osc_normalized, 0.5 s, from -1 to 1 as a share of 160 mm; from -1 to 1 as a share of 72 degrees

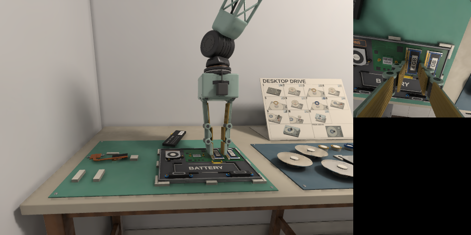R 606 -494 42, 0 24 -97, -100 0 0, 33. Base. Camera 781 57 288, -7 -97 -25, -100 6 1

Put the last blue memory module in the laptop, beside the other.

[-0.003, 0.006, 0.035, 0.000, 0.000, 0.000, 0.56, 0.000, 0.000, 0.000]
